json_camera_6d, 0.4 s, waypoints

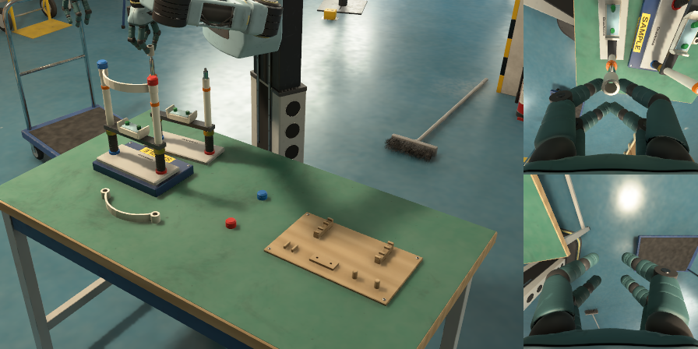R -654 -549 2295, 0 85 52, -70 -37 61, 29, tips 18 -23 131, 19 23 131, -19 23 131, -19 -22 131. L -362 -396 2004, 1 84 53, -46 48 -75, 15, tips 19 15 130, 19 -15 130, -19 -5 127, -19 5 127. Base. Camera 1787, 0 -85 -52
{"right": {"position": [-0.654, -0.549, 2.295], "rotation": [-0.711, 0.369, -0.599, -0.704, -0.372, 0.605], "gripper": 0.029, "thumb": [0.018, -0.023, 0.131], "index": [0.019, 0.023, 0.131], "middle": [-0.019, 0.023, 0.131], "ring": [-0.019, -0.022, 0.131]}, "left": {"position": [-0.362, -0.396, 2.004], "rotation": [0.887, 0.239, -0.396, -0.462, 0.479, -0.746], "gripper": 0.015, "thumb": [0.019, 0.015, 0.130], "index": [0.019, -0.015, 0.130], "middle": [-0.019, -0.005, 0.127], "ring": [-0.019, 0.005, 0.127]}, "base": [0.000, 0.000, 0.000]}

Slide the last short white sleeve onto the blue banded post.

{"right": {"position": [-0.654, -0.549, 2.295], "rotation": [-0.711, 0.369, -0.599, -0.703, -0.373, 0.605], "gripper": 0.030, "thumb": [0.018, -0.023, 0.131], "index": [0.019, 0.023, 0.131], "middle": [-0.019, 0.023, 0.131], "ring": [-0.019, -0.023, 0.131]}, "left": {"position": [-0.362, -0.385, 2.011], "rotation": [0.887, 0.239, -0.396, -0.462, 0.479, -0.747], "gripper": 0.000, "thumb": [0.019, -0.004, 0.121], "index": [0.019, 0.016, 0.111], "middle": [-0.019, 0.015, 0.115], "ring": [-0.019, -0.015, 0.114]}, "base": [0.000, 0.000, 0.000]}
